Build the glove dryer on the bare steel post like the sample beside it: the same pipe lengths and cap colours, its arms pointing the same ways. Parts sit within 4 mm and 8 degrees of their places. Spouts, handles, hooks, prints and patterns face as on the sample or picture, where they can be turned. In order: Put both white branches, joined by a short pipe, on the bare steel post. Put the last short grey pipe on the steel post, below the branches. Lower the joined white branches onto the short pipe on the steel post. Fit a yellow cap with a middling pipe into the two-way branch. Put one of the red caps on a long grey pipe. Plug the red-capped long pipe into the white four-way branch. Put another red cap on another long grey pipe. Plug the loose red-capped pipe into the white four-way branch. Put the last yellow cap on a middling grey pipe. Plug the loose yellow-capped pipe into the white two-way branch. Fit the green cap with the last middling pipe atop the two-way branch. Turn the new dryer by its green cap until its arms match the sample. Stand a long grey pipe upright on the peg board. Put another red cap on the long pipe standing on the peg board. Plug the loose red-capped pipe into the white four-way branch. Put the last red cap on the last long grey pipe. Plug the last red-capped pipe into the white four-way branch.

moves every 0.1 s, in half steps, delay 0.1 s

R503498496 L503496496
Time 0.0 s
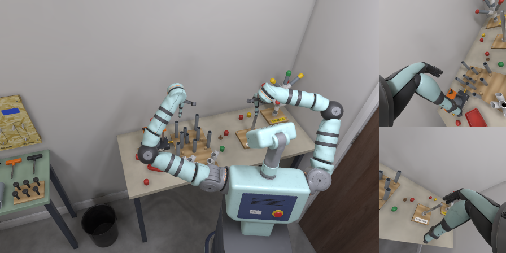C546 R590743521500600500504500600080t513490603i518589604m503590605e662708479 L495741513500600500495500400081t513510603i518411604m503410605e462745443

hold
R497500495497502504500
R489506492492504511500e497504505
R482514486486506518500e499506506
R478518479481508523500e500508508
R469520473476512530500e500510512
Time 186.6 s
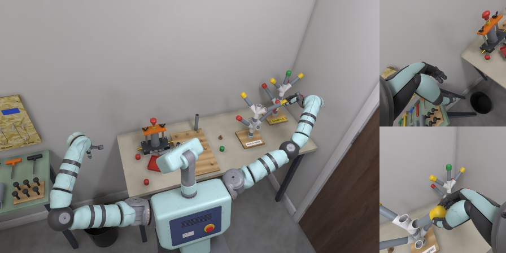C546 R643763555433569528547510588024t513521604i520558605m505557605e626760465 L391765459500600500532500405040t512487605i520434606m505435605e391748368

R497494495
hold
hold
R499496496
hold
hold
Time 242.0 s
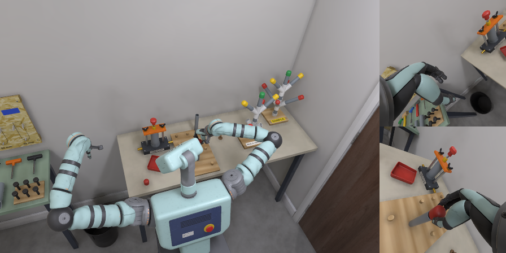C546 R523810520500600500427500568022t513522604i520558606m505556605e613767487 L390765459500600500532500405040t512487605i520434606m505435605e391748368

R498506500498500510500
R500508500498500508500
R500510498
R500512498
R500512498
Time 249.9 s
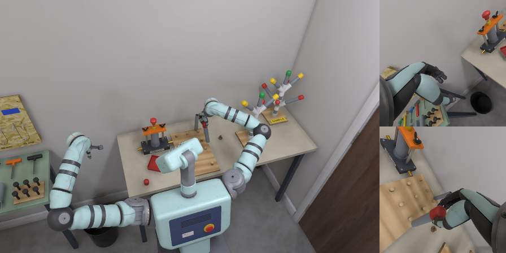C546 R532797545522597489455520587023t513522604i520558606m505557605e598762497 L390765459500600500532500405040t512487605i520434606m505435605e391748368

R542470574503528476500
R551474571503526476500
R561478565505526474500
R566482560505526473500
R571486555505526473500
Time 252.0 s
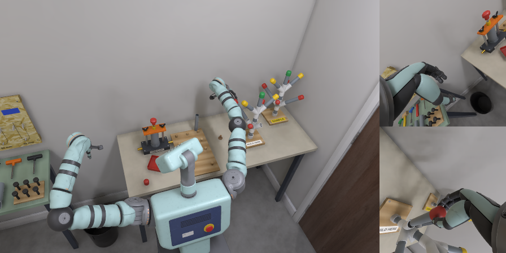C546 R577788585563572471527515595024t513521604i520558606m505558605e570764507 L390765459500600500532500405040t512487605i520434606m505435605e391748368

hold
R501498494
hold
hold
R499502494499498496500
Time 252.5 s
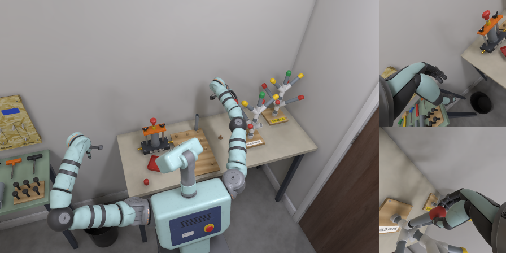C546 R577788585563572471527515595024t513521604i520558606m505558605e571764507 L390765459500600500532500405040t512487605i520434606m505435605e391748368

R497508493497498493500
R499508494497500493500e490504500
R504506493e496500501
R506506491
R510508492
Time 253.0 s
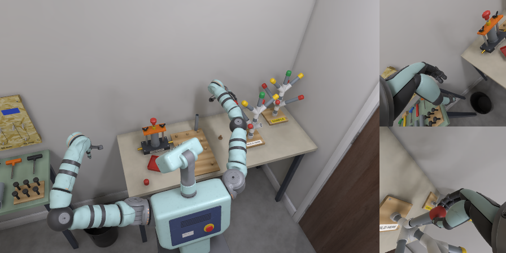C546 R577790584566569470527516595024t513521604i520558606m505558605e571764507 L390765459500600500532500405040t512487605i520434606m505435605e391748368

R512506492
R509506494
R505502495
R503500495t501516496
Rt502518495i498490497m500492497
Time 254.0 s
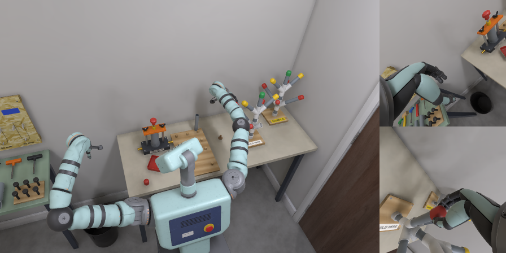C546 R579792583566569470527516595022t513522604i520558605m505557605e575764506 L390765459500600500532500405040t512487605i520434606m505435605e391748368

R515506495500500502500
R518510493
R518512493500502502500
R520512494
R520512492
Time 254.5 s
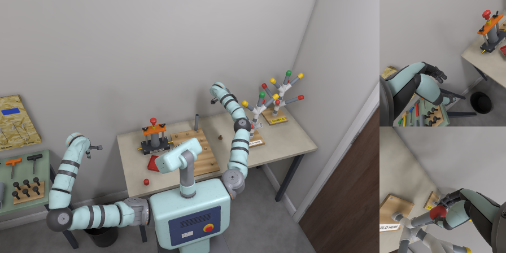C546 R580793582565570471526515595022t512523604i521557605m507557605e577765506 L390766459500600500532500405040t512487605i520434606m505435605e391748368

R518512493
Rt506535483
hold
hold
R513508494t507536482i496479493m497482492
R518510493t508537481i496479492
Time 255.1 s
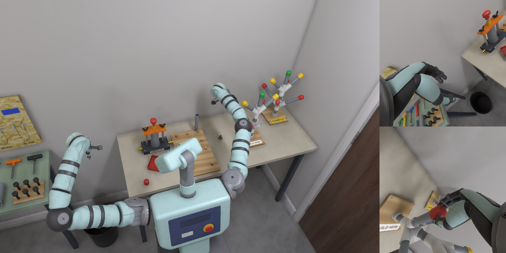C546 R581794582565570471526515595022t512523604i521557605m507557605e578765506 L390766459500600500532500405040t512487605i520434606m505435605e391748368

R520514492
R522514492t507538480i497478492
R522514492
R520516492
R520516492t501537481i500476492
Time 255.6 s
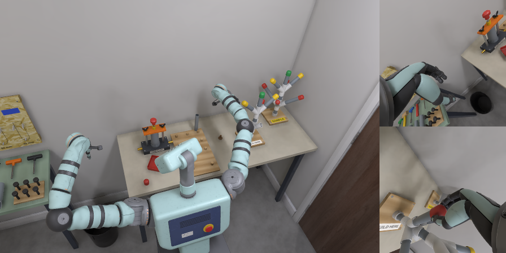C546 R582796581565570470527515595021t518523604i517559605m503555604e580765505 L390766459500600500532500405040t512487605i520434606m505435605e391748368

R518514493
hold
Ri495479492
Rt500535483i494481493m502485494
Rt500530487i495483495m502487495
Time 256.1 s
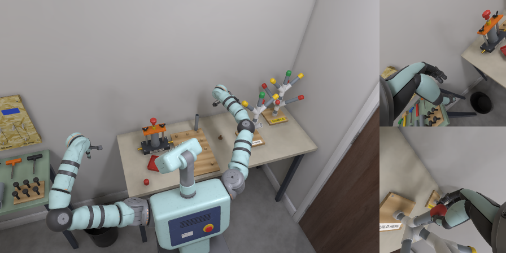C546 R583797581565570470527515595020t518523604i523557605m503555604e582766505 L390766459500600500532500405040t512487605i520434606m505435605e391748368

R513506496t500514496i499492498m501494498
R511502498t500499500i501500500m499500500
R508502500t500499500i501500500m499501500
R506500499t500498500i501501500m499502500
R502496498t500499500i501502500m500502500
R496494497t500496500i500504500m500504500
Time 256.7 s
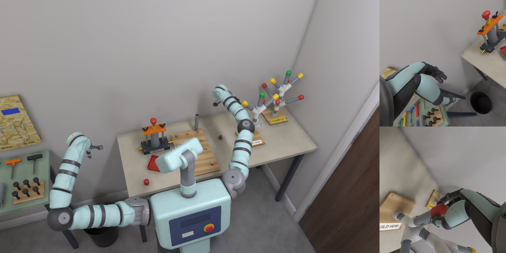C546 R584797581565570470527516595025t518520604i524560606m502556604e581766505 L390765459500600500532500405040t512487605i520434606m505435605e391748368

R488486500t497491500i499508499m501509501
R478474506t496493500i497506499m502508501
R465474499500498500500t496495500i497503500m502505501
R452484486500496502500t497499500
R439498468498494508500m501501500
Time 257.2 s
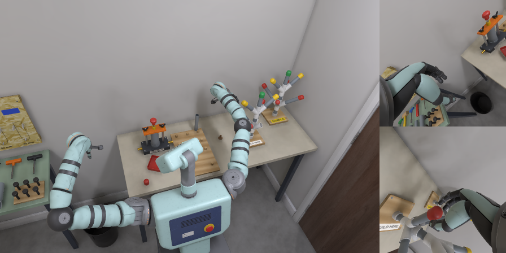C546 R580793582565570470527516595039t515513604i522567605m504564605e576764506 L390765459500600500532500405040t512487605i520434606m505435605e391748368

R426510451497492516500i499499500e511488496
R418518439495490517500e514486493
R415524436495488517500e512488492
R415524436496488520500
R415526434494488519500
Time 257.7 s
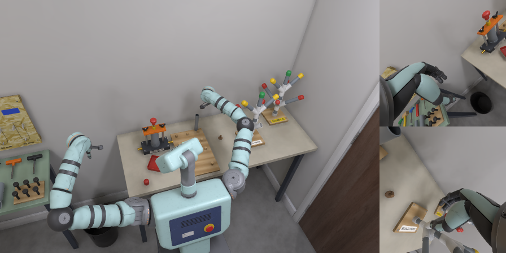C546 R558797570559576474516521597040t513513604i520566605m505566605e580761504 L390765459500600500532500405040t512487605i520434606m505435605e391748368

R417526435494486519500
R417526435496486520500
R418526433496486520500
R418526433496486520500
R418528433496486520500
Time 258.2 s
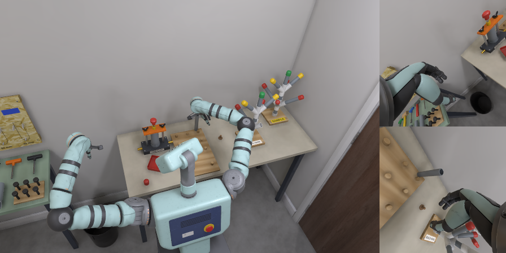C546 R534805553549584479499525597040t513513604i520566605m505566605e580759504 L390765459500600500532500405040t512487605i520434606m505435605e391748368

R418528433496486518500
R420528431498486518500
R420528431498486518500
R420526429498484518500
R423526428498484518500
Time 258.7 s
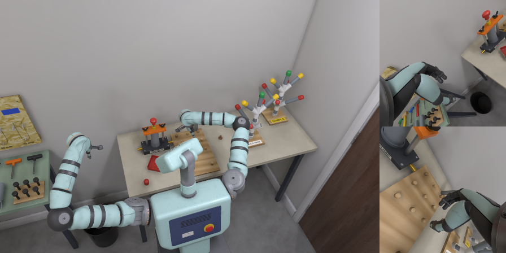C546 R511813535538591483481525595040t513513604i520566605m505566605e573760506 L390765459500600500532500405040t512487605i520434606m505435605e391748368

R425528428499484516500e459528512
R427528428501484516500e453530511
R427528426501484516500
R427528424501484516500
R427526424501484516500
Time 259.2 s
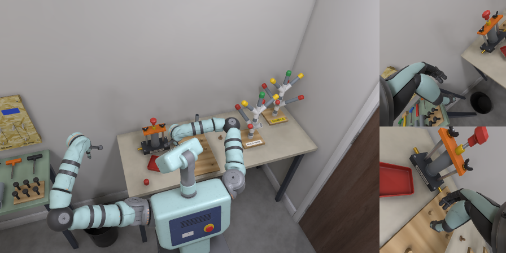C546 R489821515526596489463520591040t513513604i520566605m505566605e561765508 L390765459500600500532500405040t512487605i520434606m505435605e391748368

R427526424501484516500
R427528426503482517500
R429530427503482517500
R429530427503484515500
R429530427505484515500e430544484
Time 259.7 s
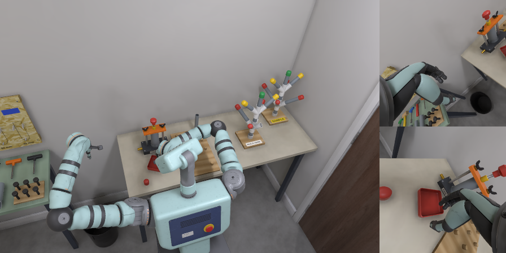C546 R470829497515599494448513585040t513513604i520566605m505566605e543772507 L390765459500600500532500405040t512487605i520434606m505435605e391748368

R432530430505484515500
R439532437504484513500
R456530455504488511500
R475524473502492509500
R490514488
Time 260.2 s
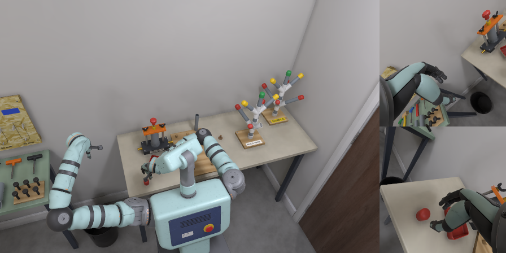C546 R450839478502600499435502576040t513513604i520566605m505566605e526782502 L390765459500600500532500405040t512487605i520434606m505435605e391748368

hold
hold
hold
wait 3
R504496503
hold
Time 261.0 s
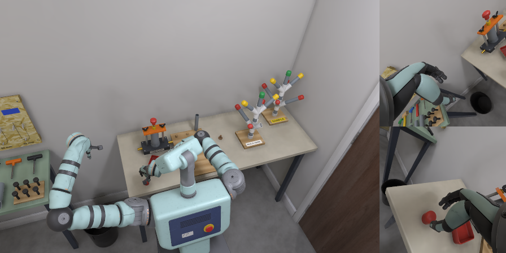C546 R448841477501600499434501575040t513513604i520566605m505566605e525784501 L390765459500600500532500405040t512487605i520434606m505435605e391748368

hold
R502508498
R502520498
R504530499502500502500
R504534499t499503500i500497500m500498500
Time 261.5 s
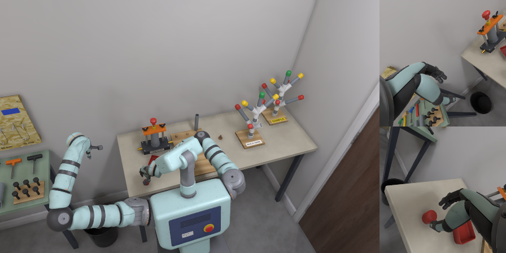C546 R448844477501600500434501575040t513513604i520566605m505566605e525786501 L390765459500600500532500405040t512487605i520434606m505435605e391748368

R502528498t500504500i500498500m500499500
R502520498t500510499i500495499m500496499
R502510498t500501500i500499500m501500500
Rt500507499i500495499m500496499
Rt500497501i500500501m500499501
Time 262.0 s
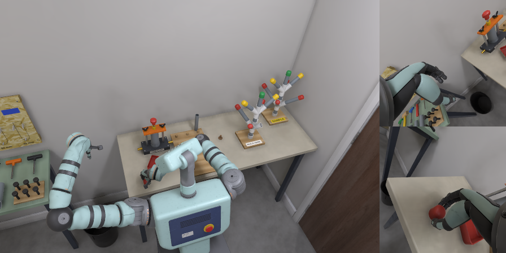C546 R449851477500600500434500575031t513519604i520562605m505563605e525791501 L390765459500600500532500405040t512487605i520434606m505435605e391748368

Rt500500501i500498500
Rt500498501i500501501m500494501
Ri500499500m500492500
Rt500509498i500495499m500496499
Rt500504500i500496500m500498500
Rt500501500i500494500
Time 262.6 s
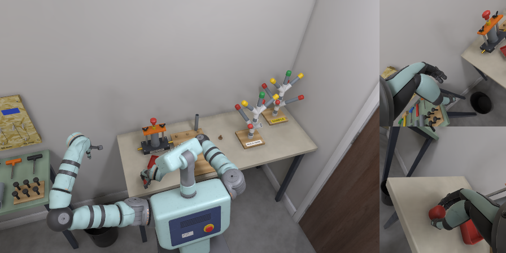C546 R449851477500600500434500575027t513519605i520560605m505556605e525791501 L390765459500600500532500405040t512487605i520434606m505435605e391748368

Rt501506499i499496499m500495499
Rt501515496i499493498m500492497
Rt502516495i499495498
Rt501515496i499494498m500495498
Rt501515496i499492498m500494498
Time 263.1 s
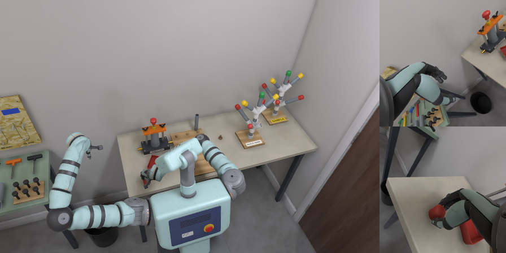C546 R449851477500600500434500575023t513521604i520559605m505555605e525791501 L390765459500600500532500405040t512487605i520434606m505435605e391748368

hold
hold
R504482501
R509466506
R524458525500504500500
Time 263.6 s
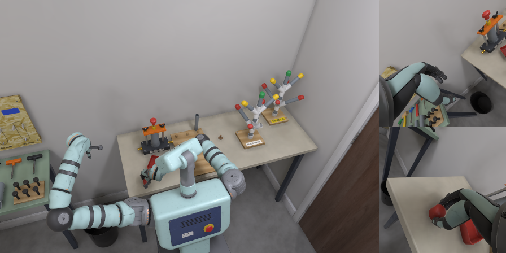C546 R449850477500600500434500575023t513521604i520559605m505555605e525790501 L390765459500600500532500405040t512487605i520434606m505435605e391748368

R540456547500508500500t501516496i499491498m500493498
R551458563500512500500
R557458571500516500500t501517495i498490498m499492497
R561456573500518498500t502519494i498489497m499491496
R563458574500518498500t502520494
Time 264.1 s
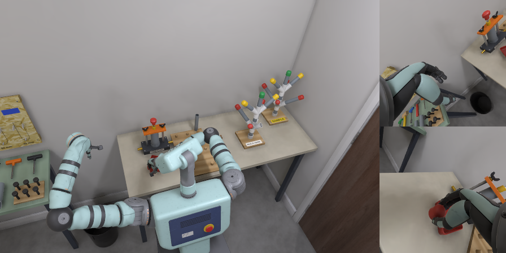C546 R459839491499600500440499580022t513522604i521559605m505555605e539782507 L390765459500600500532500405040t512487605i520434606m505435605e391748368

R561460573500518500500
R561460575500518500500
R562462576500518498500
R562462576500518498500
R560464577500518500500
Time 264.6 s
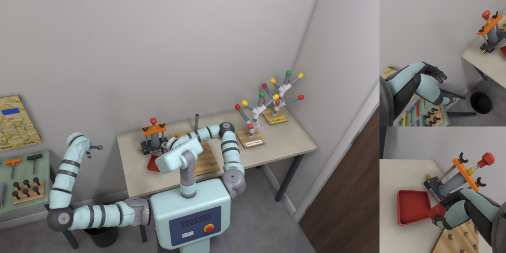C546 R476828512500600500455500589022t513522604i520558605m505554605e559775510 L390765459500600500532500405040t512487605i520434606m505435605e391748368

R558466577500518500500
R558466579502518500500
R557466581502516500500
R557470583500516498500
R557472583500518498500
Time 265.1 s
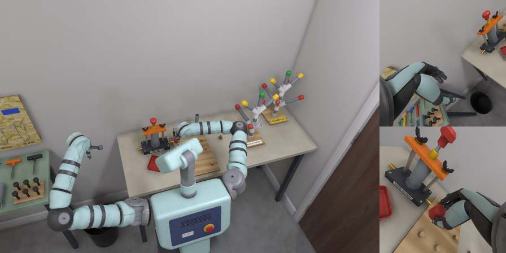C546 R492820534500600500470500595022t513522604i520558605m505554605e574771508 L390765459500600500532500405040t512487605i520434606m505435605e391748368

R555472582502518500500
R553472582502518500500
R555474584502518500500
R555476584502518500500
R555476584502518500500
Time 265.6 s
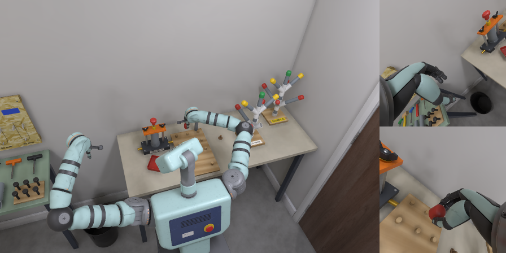C546 R507813557500600499487500599022t513522604i520558605m505554605e580770506 L390765459500600500532500405040t512487605i520434606m505435605e391748368

R553478584502516498500
R546484574502514498500
R539488563502510500500
R527496540502506500500
R515506519
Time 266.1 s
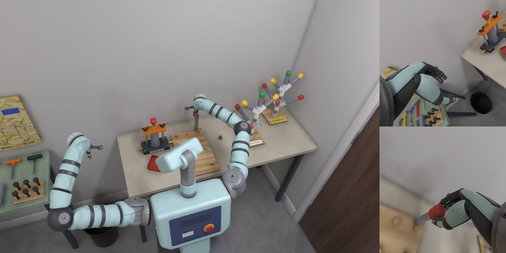C546 R520808579500600500500500600022t513522604i520558605m505554605e578771507 L390765459500600500532500405040t512487605i520434606m505435605e391748368

R506506509
R504502503
hold
R502498498
hold
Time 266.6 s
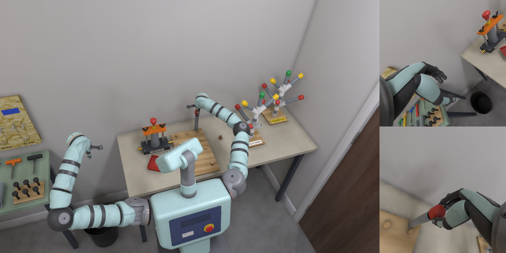C546 R522810582500600500501500600022t513522604i520558605m505554605e577773508 L390765459500600500532500405040t512487605i520434606m505435605e391748368

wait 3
R501496496
Rt501520493i498489497m500492497
hold
hold
R503500496499500504500
R503504495501500506500
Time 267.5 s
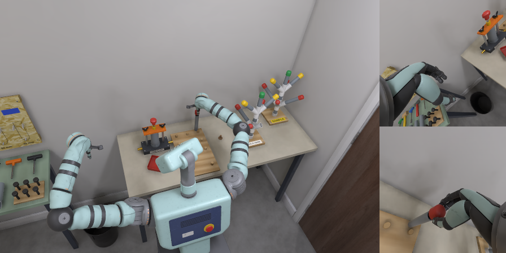C546 R522810582500600500501500600022t513522604i520559605m505554605e577773508 L390765459500600500532500405040t512487605i520434606m505435605e391748368

R501508494
R501512496
R502514498
R502512498
R500506498
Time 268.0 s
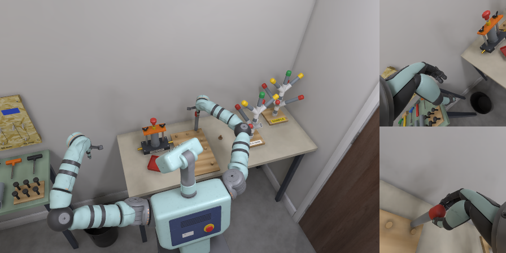C546 R522814582497600501501499600022t513522604i520559605m505554605e579774507 L390765459500600500532500405040t512487605i520434606m505435605e391748368

hold
hold
hold
R502502498t501523492i499486496m500490496
R502504498t503533486i498481494m500485494
R502508498t504534484i498480493m500484493
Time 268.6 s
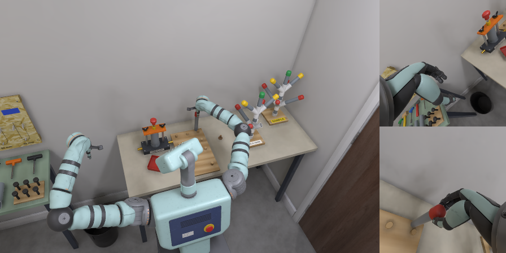C546 R522814582497600501501499600022t512522604i520559605m505554605e579775507 L390765459500600500532500405040t512487605i520434606m505435605e391748368

R502512498t505534484i497480493m500484493
R502514498i497479493
R500516498
R500516498t507531485i496477491m498489495
R502508498t502511496i499495499m499494499
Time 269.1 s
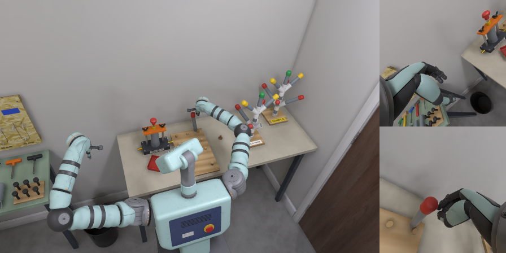C546 R522817582497600501501499600000t514541598i519546602m506544601e579776508 L390765459500600500532500405040t512487605i520434606m505435605e391748368

R503506496t499485507i501506503m500508504
R503504496i501506503
R501502496t499485506
hold
Rm500501501
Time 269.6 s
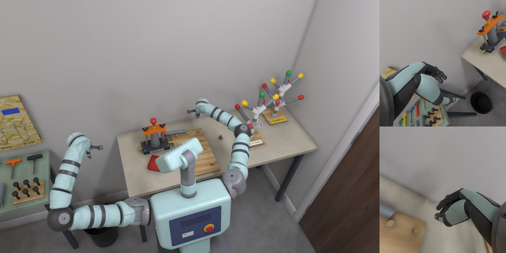C546 R522819582497600501501499600008t513530604i520551605m505551604e579777508 L390765459500600500532500405040t512487605i520434606m505435605e391748368

hold
hold
hold
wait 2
R498498498
R489504494500498502500t500494500i500506501m500505500
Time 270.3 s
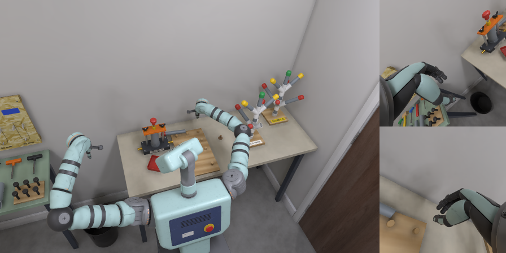C546 R521819582497600501501499600012t513527605i520552605m505552605e579777508 L390765459500600500532500405040t512487605i520434606m505435605e391748368

R476512489499494504500t500489500i500511501m500511500
R456522485499490506500t500487500i500513500m500513500
R440532482498486510500
R429540478498482512500
R427546477500482512500
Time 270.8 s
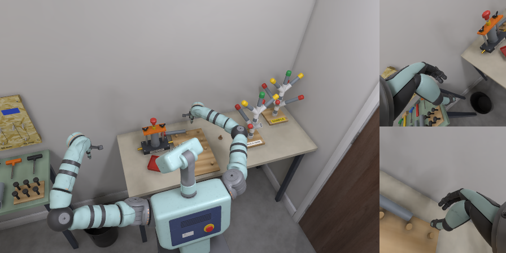C546 R510826578492600499492501600037t513515605i520564605m505565605e575781509 L390765459500600500532500405040t512487605i520434606m505435605e391748368

R433548479500482512500
R445548481498484510500
R466538487498490508500
R485526493501494506500
R495514495
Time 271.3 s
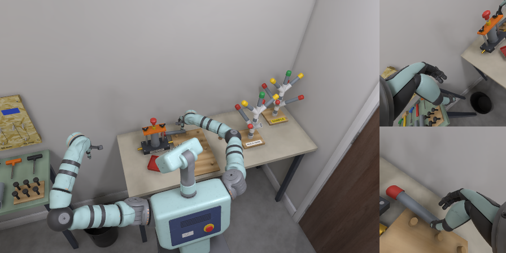C546 R495839574484599496479501598039t513514605i520565605m505566605e568790510 L390765459500600500532500405040t512487605i520434606m505435605e391748368

hold
hold
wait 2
R502506498
R500518498500502500500
R498526498
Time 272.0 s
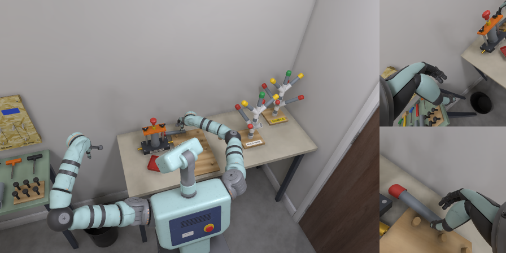C546 R494841574483598496478500598039t513514605i520565605m505566605e568792509 L390765459500600500532500405040t512487605i520434606m505435605e391748368

R497530495
R497526495
R498518498
hold
hold
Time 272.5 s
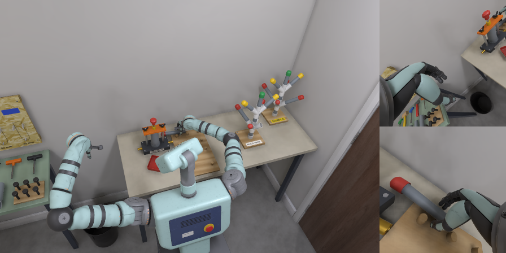C546 R493848574483598496479500598039t513514605i520565605m505566605e566796509 L390765459500600500532500405040t512487605i520434606m505435605e391748368

Rt500505500i500497500m500497500
R502498498t500507500i500495500m500495500
Rm500495500
Rt500506500i500495500m500495500
Rt500505500i500495500m500495500
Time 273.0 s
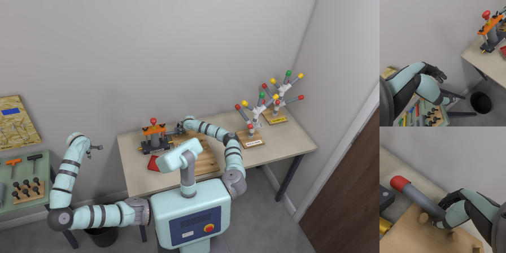C546 R493849574483598496479500598029t513520605i520561605m505561605e566796509 L390765459500600500532500405040t512487605i520434606m505435605e391748368

Rt500505500m500495500
Rt500505500i500495500m500495500
Rt500501499i500499500m500499499
Rt501511497i499496499m500495498
Rt502521492i498491497m500491496
Rt503527489i498487496m499487495
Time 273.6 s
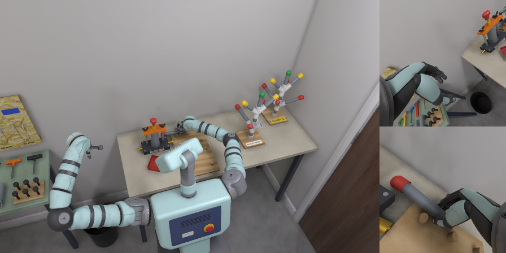C546 R493849574483598496479500598021t513523605i520557605m505557605e566796509 L390765459500600500532500405040t512487605i520434606m505435605e391748368

hold
Rt502525490m499487495
hold
hold
R506492501
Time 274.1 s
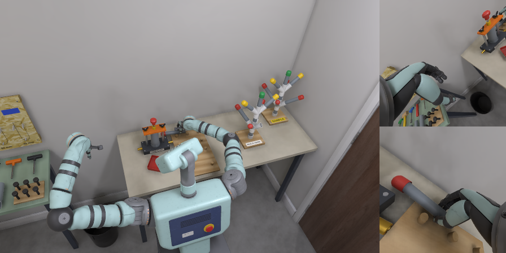C546 R493849574483598496479500598018t513525604i520556605m505556605e566796509 L390765459500600500532500405040t512487605i520434606m505435605e391748368

R511486506
R521486518500498500500e500490502
R533486531500496502500
R542488537500494502500
R546492538500494502500
